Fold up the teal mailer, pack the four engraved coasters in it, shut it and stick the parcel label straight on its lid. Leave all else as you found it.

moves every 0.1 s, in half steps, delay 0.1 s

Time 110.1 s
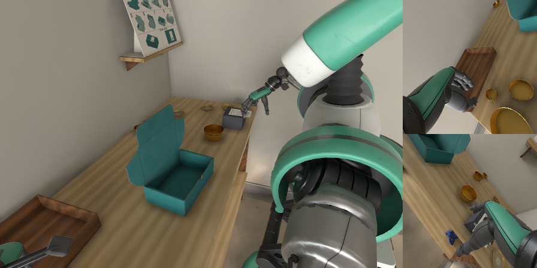C532 R565628499500600500400500499096t515488623i524606624m506606625r490540566l479539560e644611448 L417615299494600501552504415026t515474624i521432626m504433625r488432621l473431609e508579250

L546496491510544494500e501516503
L542492492512540497500
L537492492513536500500
L534492494513532502500
L528494493511528501500
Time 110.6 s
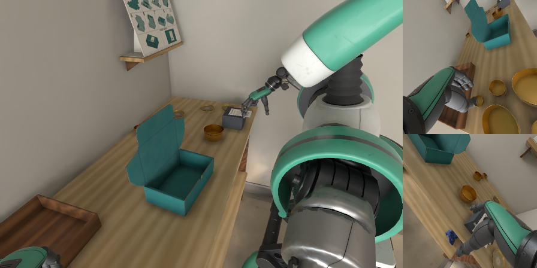C532 R565628499500600500400500499096t515488623i524606624m506606625r490540566l479539560e644611448 L430613297500599512515512402026t515474624i521432626m504433625r488432621l473431609e509583250

L521494494511522501500
L515496496508516502500
L511498496506510501500e501496498
L508500497503506499500
L503502499500502500500
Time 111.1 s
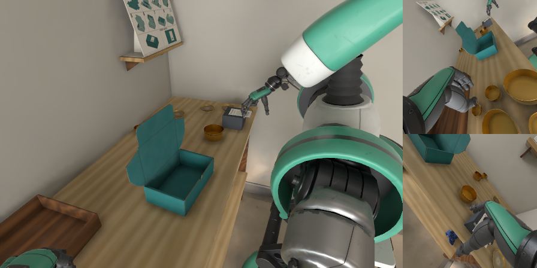C532 R565628499500600500400500499096t515488623i524606624m506606625r490540566l479539560e644611448 L435611296501598521495521402026t515474624i521432626m504433625r488432621l473431609e510584250

hold
hold
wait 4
B500499500
B501494501
L502500501 B503484504
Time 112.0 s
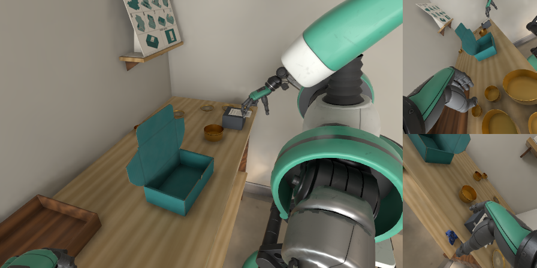C532 R565628500500600500400500499096t515488623i524606624m506606625r490540566l479539560e644611448 L435611296501598521495521402026t515474624i521432626m504433625r488432621l473431609e510585250

B505473507
B507462509
B508453510
B509446512
B511442514
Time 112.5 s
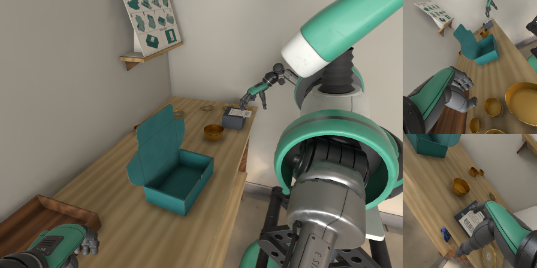C532 R566628518500600500400500496096t515488623i524606624m506606625r490540566l479539560e646611466 L443611311501598521498521402026t515474624i521432626m504433625r488432621l473431609e517585264

B512438515
B512437515
B511438515
B511441514
B510447512
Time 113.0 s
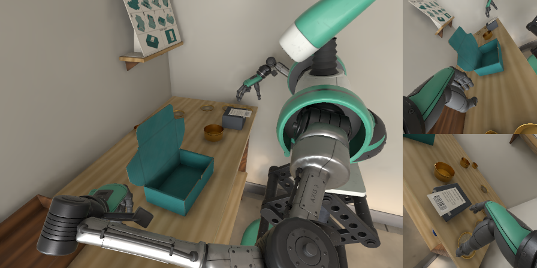C532 R566629549500600500400500490096t515488623i524606624m506606625r490540566l479539560e648611502 L454611336499598520503520402026t515474624i521432626m504433625r488432621l473431609e531585293

B508455510
B506464509
B505474506
B503485503
hold
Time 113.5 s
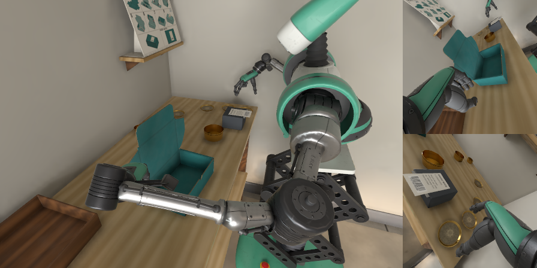C532 R565629569500600500401500487096t515488623i524606624m506606625r490540566l479539560e649611527 L460610352499598520507520402026t515474624i521432626m504433625r488432621l473431609e539584314

hold
hold
hold
hold
hold
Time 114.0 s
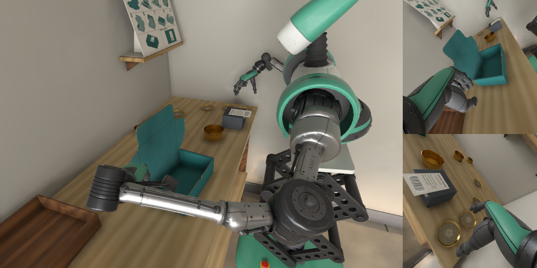C532 R565628568500600500401500487096t515488623i524606624m506606625r490540566l479539560e649611527 L460611351499598521507521402026t515474624i521432626m504433625r488432621l473431609e540584314

hold
hold
hold
hold
hold
hold
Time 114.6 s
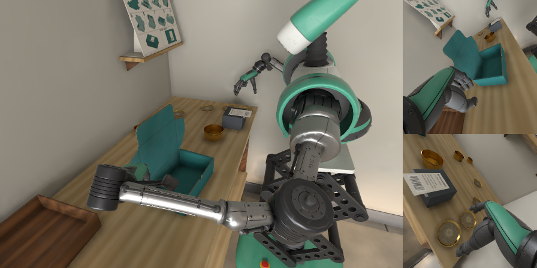C532 R565628569500600500401500487096t515488623i524606624m506606625r490540566l479539560e649611527 L460611351499598521507521402026t515474624i521432626m504433625r488432621l473431609e539585314

hold
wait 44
R503540495499500502500
R504578491500500504500
R507592490500500504500
R507586490500500504500
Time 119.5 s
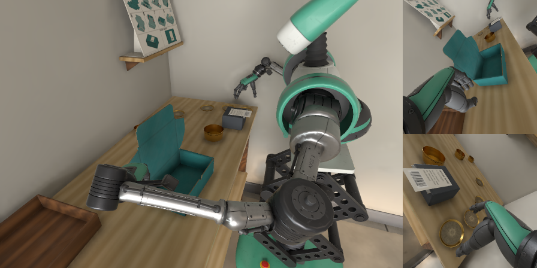C532 R565636567499600500401499487096t515488623i524606624m506606625r490540566l479539560e650614523 L460611351499598521507521402026t515474624i521432626m504433625r488432621l473431609e539585314

R504570493
R502552496
R500538500
R500532500
R500520500
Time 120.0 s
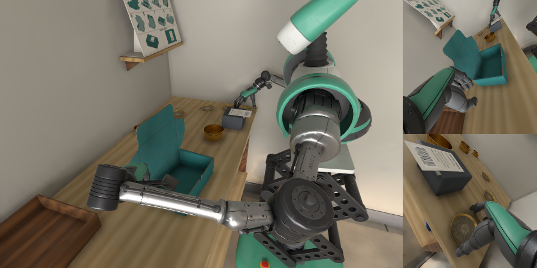C532 R566653566497600500401497486096t515488623i524606624m506606625r490540566l479539560e651618516 L460611351499598521507521402026t515474624i521432626m504433625r488432621l473431609e539585314

hold
R500504500499500502500
hold
hold
Rt501501501
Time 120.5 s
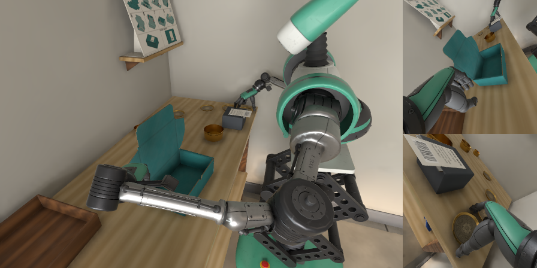C532 R566655566497600500401497487096t515487623i524606624m506606625r490540566l479539560e651619516 L460611351499598521507521402026t515474624i521432626m504433625r488432621l473431609e539584314

hold
Rt501502501
Rt501505502i500494501m500498500
R502504501t500508502i500492501m500492500
R503504504t500512502i500493501m500488500
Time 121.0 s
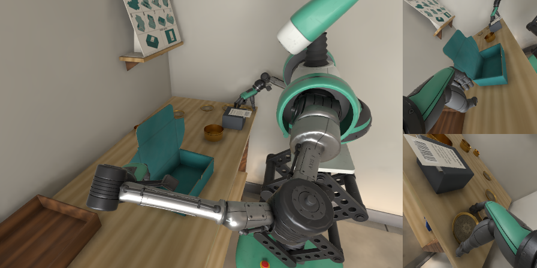C532 R566655566497600500401497487096t515488623i524600625m506603625r490540566l479539560e651619516 L460611351499598521507521402026t515474624i521432626m504433625r488432621l473431609e539585314

Rt500511501i500495500m500495500
Rt500508501i500496500m500496500
Rt500508501i500497500
Rt500507502m500497500r500500499l500500499
R500504500t500512502i500497501m500496500r500500497l500500498
Rt500516503i500496501m500495500l501500497
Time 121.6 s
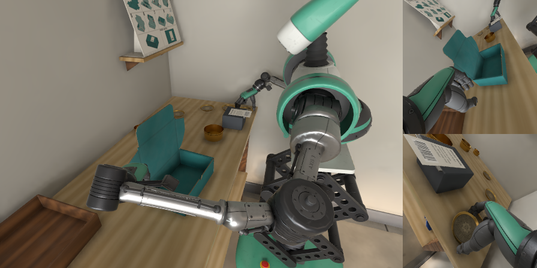C532 R567655566497600500401497487086t515494624i524595626m506594625r490540565l478539559e651619516 L460611351499598521507521402026t515474624i521432626m504433625r488432621l473431609e539585314

Rt500515502r500500497l501501497
Ri499495501m500495500r500500497
Rr500500497l501501498
Rr500500497l500500498
Rr500500497l500500498
Ri500496500l500500498
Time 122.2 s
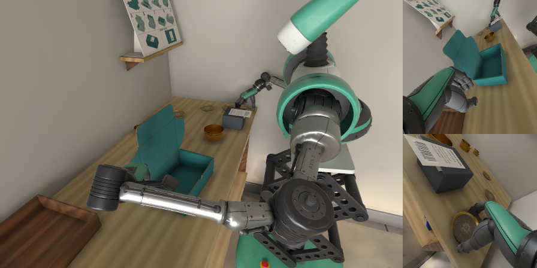C532 R567655566497600500401497487084t515495624i524594626m506593625r490540561l479540555e651619516 L460611351499598521507521402026t515474624i521432626m504433625r488432621l473431609e539585314

R498502499r500501497l500501498
R498496499
R500484500
R500460500i499495501r500501499l500501499
R501438498t500509500
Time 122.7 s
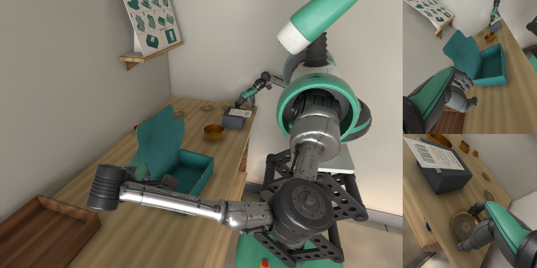C532 R566653566496600499401496487077t515501625i524592626m506593626r490541557l478541552e651618516 L460611351499598521507521402026t515474624i521432626m504433625r488432621l473431609e539585314

R499416497i500498500m501494499r499501499
R495406491r499501499
R485418466500496500500
R474440439501492498500t500506501m500494500
R463468420501490498500t500504501i499500500m500496500r500501500
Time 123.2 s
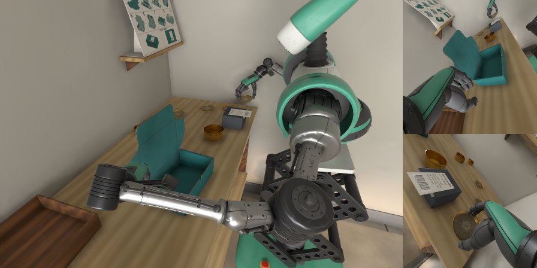C532 R564630561496600500401496485075t515503625i524590626m506594626r490542556l478542551e651614522 L460611351499598521507521402026t515474624i521432626m504433625r488432621l473431609e539584314

R458490408498488499500t500501501i500502500m500497500e499494506
R457498406498488499500t500504500i500501500m500496500r500500501l501500501
R457500406500488500500t500507500i500499500m500494499
R457500406500490500500t500508500i500498500
R456498407498490499500r500501499l500500499
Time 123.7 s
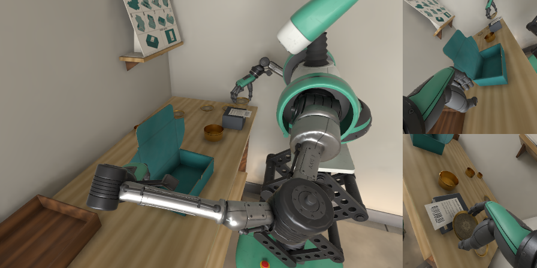C532 R554627539497600500403497476075t515502625i524591626m506594626r490543557l478542552e650613524 L460611351499598521507521402026t515474624i521432626m504433625r488432621l473431609e540584314

R449498413497488501500
R445500417499488502500t500506501
R439498419500488500500t500504501m500495500
R439498419500490500500t500504500i499500500
R445498422499490502500t500506500i500499500m500494500
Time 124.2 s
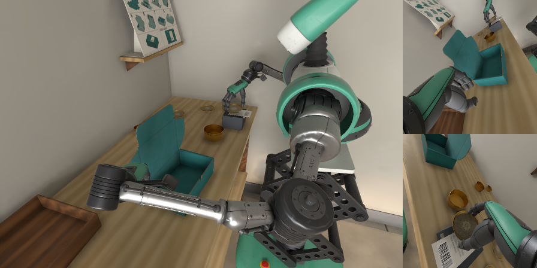C532 R540626515498600500406498465075t515502625i524590626m506594625r490543556l478542551e640608536 L460611351499598521507521402026t515474624i521432626m504433625r488432621l473431609e540584314

R453500424497492501500t500507500e425466548
R459500420497492501500e412508521
R461498407499490502500t500506501e398548495
R466496397499490502500t500504501i500501500m500495500e392564476
R474496394499490502500t500503500
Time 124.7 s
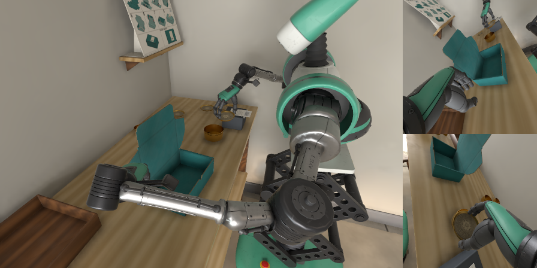C532 R527626493499600500410499457074t515503625i524590626m506595626r490543556l478542551e617605546 L460611351499598520507520402026t515474624i521432626m504433625r488432621l473431609e539585314

R477498397500488500500t500505500i500499500
R472496402500488500500t500507500m501494499
R466498406497488501500
R461498407497490501500t500506500
R456498407500490500500t500504500i500501500m500495500
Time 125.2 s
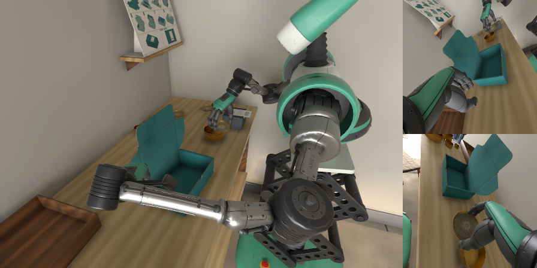C532 R519624465499600500415499448074t515503625i524590626m506595625r490543556l478542551e589618533 L460611351499598520507521402026t515474624i521432626m504433625r488432621l473431609e540584314

R454496407500490500500t500502500
R456496407500488500500t500500501i500502500m500496500r500499501l500500501
R456498407499488502500t500499500i500503500m500497500r500499502l501499502
R456498407497490501500t500499500m500498500r500499503l501499503
R454498407497490501500t500504500i500499500m500496500r500499503
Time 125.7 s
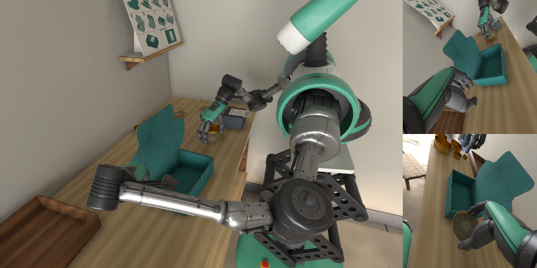C532 R506624436500600501421501439077t515501625i524592626m506594626r490542558l478541552e563618511 L460611351499598520507521402026t515474624i521432626m504433625r488432621l473431609e539584314

R451502409497486501500t500509501i500496500m500494500r500500501l500500501
R445510416497484501500t500510500i500495500r500501498l500501498
R438520421496480503500t500495499i500503499m500504500r500499506l500499505
R434528426496476505500e460462458
R448530446494480504500e466458483
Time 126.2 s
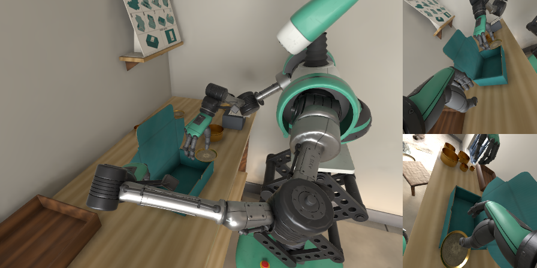C532 R494625415500600501430500428066t515508625i524590626m506589626r490542560l478541554e552613496 L460611351499598521507521402026t515474624i521432626m504433625r488432621l473431609e540584314

R473518478494490504500l501499502
hold
hold
hold
hold
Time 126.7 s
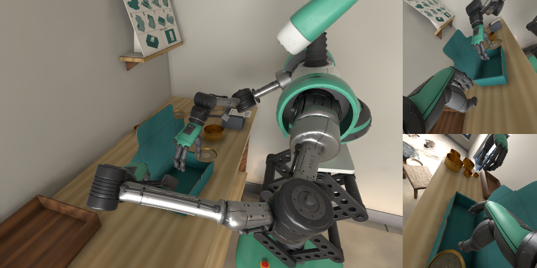C532 R487629407498600498437497422079t515500624i524594625m506594626r490541566l479539559e548608494 L460611351499598521507521402026t515474624i521432626m504433625r488432621l473431609e539585314

R518502522503496499500t500496500i500504500m500504500
R536502544506492496500t500491500i500506501m500509500
R543502554504490495500t500489499i500510500m500512500
R543502554504488495500i500507499
R543504552507488495500i500505499
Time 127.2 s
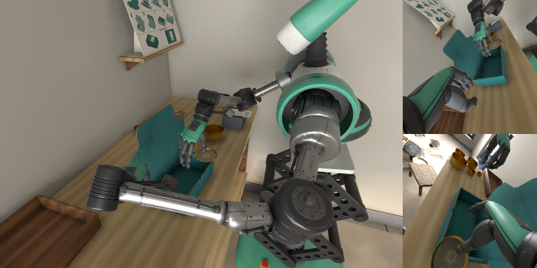C532 R493629415500600500441500419096t515491624i524601625m506603626r490541566l479539559e551610501 L460611351499598521507521402026t515474624i521432626m504433625r488432621l473431609e539585314

R541506549507490495500
R529516536504494495500
R516528521504496495500
R507532508504498495500
R501530503
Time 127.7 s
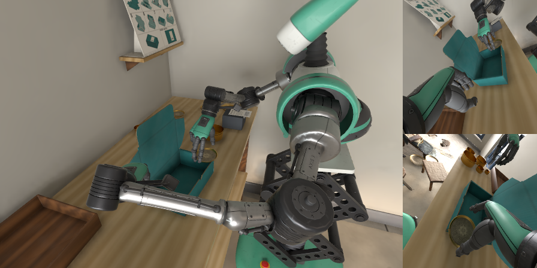C532 R502632426503600505447506415096t515488623i524605625m506607626r490541566l479539559e556612510 L460611351499598521507521402026t515474624i521432626m504433625r488432621l473431609e539585314

R500526500
R500522500
hold
hold
R500502500
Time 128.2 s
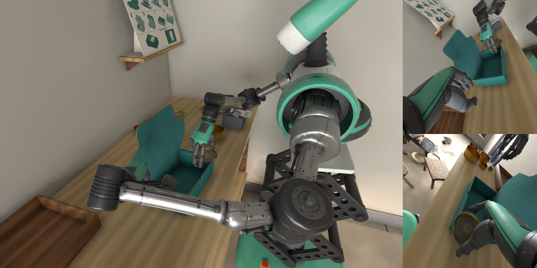C532 R502637426504600506447507415096t515488623i524605625m506607626r490541566l479539559e558614510 L460611351499598521507521402026t515474624i521432626m504433625r488432621l473431609e539585314

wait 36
R497510496t500507502i500497501m500497500
R496516494t500510502i500491501m500491500
R498512495t500504501i500490500m500488499
Rt500502501i500500499m500501500
Rt500506501i500505500m500504500r500500499l500500499
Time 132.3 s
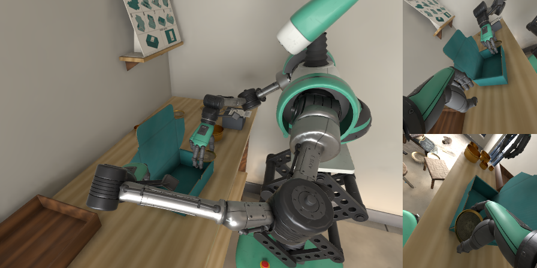C532 R501639425504600506447507415087t515493624i524595626m506597625r490541566l479539559e557614509 L460611351499598521507521402026t515474624i521432626m504433625r488432621l473431609e539585314

Rt500511502i500503501m500502501r500500497l500500497
Rt500514501i500495501m500495500
Rt500510501i499492502r500500497l501500497
Rr500500497l501501497
Rt501507500i499491501m500497500
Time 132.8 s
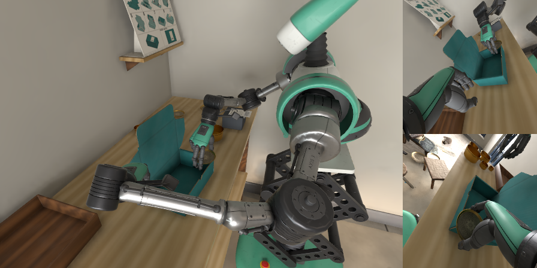C532 R501639425504600506447507415083t515501625i524601626m506597626r490541562l479539555e558614509 L460611351499598521507521402026t515474624i521432626m504433625r488432621l473431609e539585314

Rr500500497l500500498
Rl500500498
Rt501510500i500492501m500497500r500501497
R500498500
R500496500t500510500i500492501l500501499
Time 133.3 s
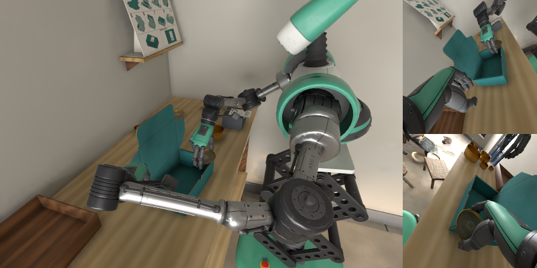C532 R501639425504600506447507415077t515503625i524597625m506593626r490541558l479540552e557614509 L460611351499598521507521402026t515474624i521432626m504433625r488432621l473431609e539585314

R500490500496500503500t500507501i499494501r499501498
R498484499493500505500t500503501i499495501m500502500l500501499
R482482487493502505500t501502501i499496501r500501500l500501500
R466482470494506504500t501502500i500497501m500503500r500500502l500500501
R458480462494508504500t501507500i500495501m501500500l500500502
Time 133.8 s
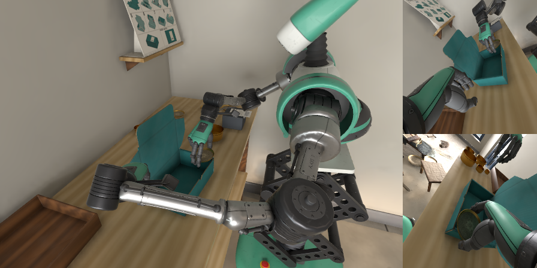C532 R498635423501600502446502416079t515501625i524597625m506594626r490542557l478541552e557614509 L460611351499598521507521402026t515474624i521432626m504433625r488432621l473431609e539585314

R457482461493508505500t501510500i500492501m500497500l500500501
R458486459494506504500i499492501r500501499l500501499
R461494457496504503500m500497500r500501498
R466502452t500506501i499495501m500499500e474478463
R470516452t500504500i500496500m500500499e471468473
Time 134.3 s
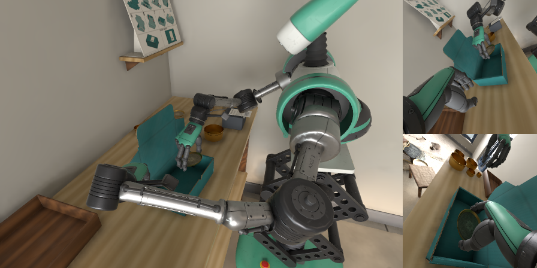C532 R487632411499600497442497419076t515503624i524596626m506593626r490543557l478542552e550611498 L460611351499598521507521402026t515474624i521432626m504433625r488432621l473431609e539585314

R476538462499500502500t500503500i500497500m500501500r500499502l501499501e478468487
R484558474t500502500m500502500r500499503l501499502e486476497
R493572488i500498500r500499504l501499503e492484507
R499572497t500501500r500499503l501499503e497488512
R501548503r500499503l500499503e499494511
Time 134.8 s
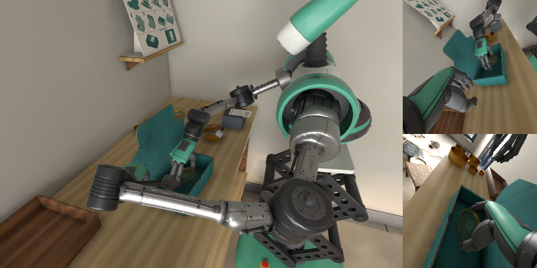C532 R482645404498600498442497419079t515502624i524596625m506595625r490541560l479541554e545604494 L460611351499598521507521402026t515474624i521432626m504433625r488432621l473431609e539585314

Re500498504
Rt500501501r500500502l500500502
Ri500499501
Rl501500501
Rt501503500i500497501r500500501
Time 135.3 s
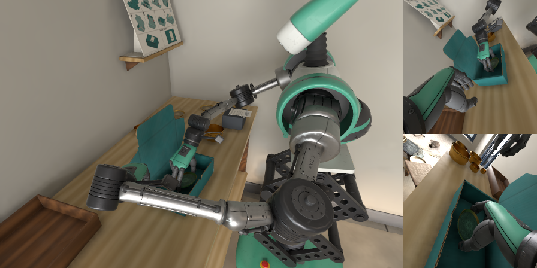C532 R482649404498600497442496419081t515501625i524597625m506596625r490541563l478540557e545603495 L460611351499598521507521402026t515474624i521432626m504433625r488432621l473431609e539585314

R500508500t501508500i499494501m500497500r500499500
R500522500t501513500i499492501m500495500r500500497l500500498
R500528500
R500524500t500507501i500495501m500498500l500500498e499498502
R503518499t500504500i500496500m500499500r500500497l501501498e496490505
